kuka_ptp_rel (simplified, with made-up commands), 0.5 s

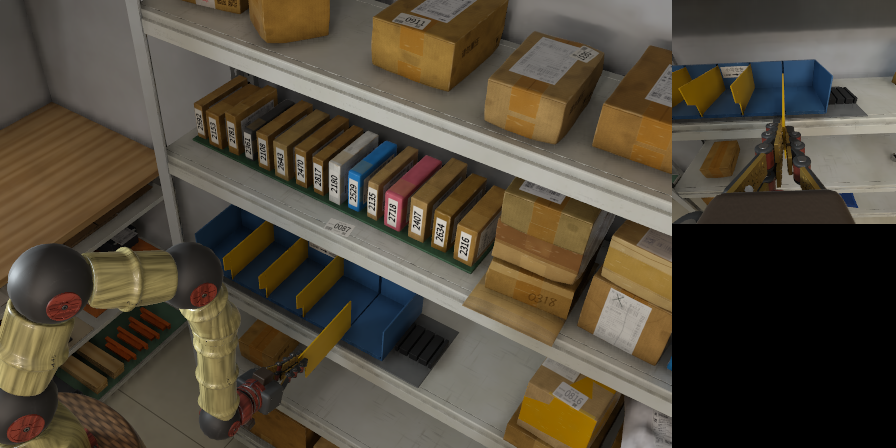R joints 20 29 77 78 -20 -74 -2, 596 -104 92, 94 1 -35, 2 -100 0, 2. Torso joints 395. Base. Camera -233 -797 1483, 61 43 -67, 58 -81 0

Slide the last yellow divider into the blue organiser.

PTP_REL {A1 -4.32, A2 5.21, A3 -6.23, A4 -7.79, A5 3.33, A6 8.33, A7 2.86}
GRIP(0.0)
